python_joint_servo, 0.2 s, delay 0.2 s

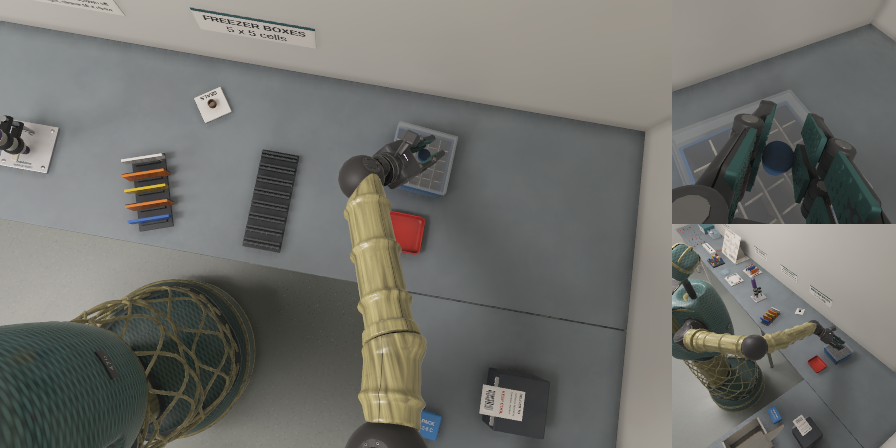R joints 110 17 53 91 50 54 102, 964 -2 907, 78 -5 -62, -7 -100 -1, 27. Torso joints 574. Camera 625 -121 1907, 8 10 -99, 82 -57 1
arm.servo_j([1.921, 0.302, 0.927, 1.588, 0.870, 0.945, 1.776])
arm.gripper.move(0.027)
torso.move(0.574)

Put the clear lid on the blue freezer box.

arm.servo_j([1.913, 0.301, 0.921, 1.611, 0.806, 0.972, 1.832])
arm.gripper.move(0.000)
